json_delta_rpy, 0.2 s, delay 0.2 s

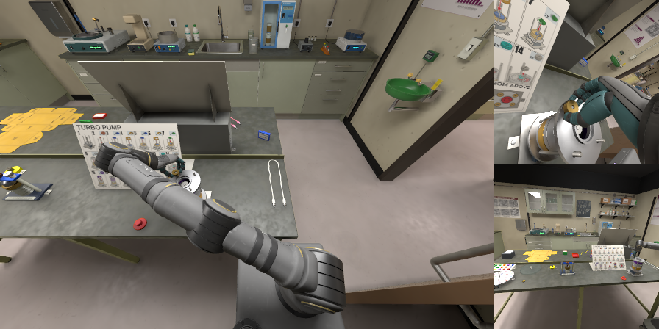R 390 428 198, 3 -3 -100, 74 -67 5, 21, tips 12 22 105, 20 56 105, 5 56 105. Base. Head 0 50. Camera 16 160 688, 64 0 -77, 0 -100 0

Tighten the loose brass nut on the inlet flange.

{"arm": {"position": {"x": 0.7, "y": 0.4, "z": 2.4}, "rotation": {"roll": 0.1, "pitch": 0.0, "yaw": 7.4}, "grip": 0.34, "thumb": {"thumb_x": -0.1, "thumb_y": -2.0, "thumb_z": 0.1}, "index": {"index_x": 0.1, "index_y": 2.9, "index_z": 0.1}, "middle": {"middle_x": 0.0, "middle_y": 2.9, "middle_z": -0.1}}}
